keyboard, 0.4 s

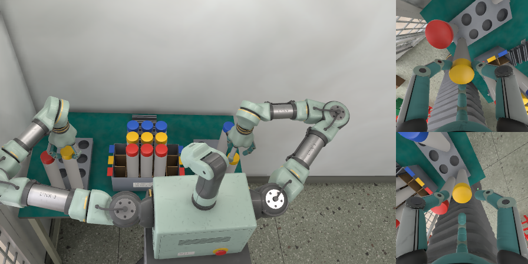R 289 1184 791, 0 100 0, 52 0 -86, 57, tips 0 -36 147, 31 18 146, -31 18 146. L -329 1195 749, 0 100 0, -2 0 100, 41, tips 0 28 146, 25 -15 146, -25 -14 146. Base. Camera 2264, 10 80 59, 99 -12 0

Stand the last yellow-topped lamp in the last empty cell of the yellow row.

L> d17 r79 w20 x15
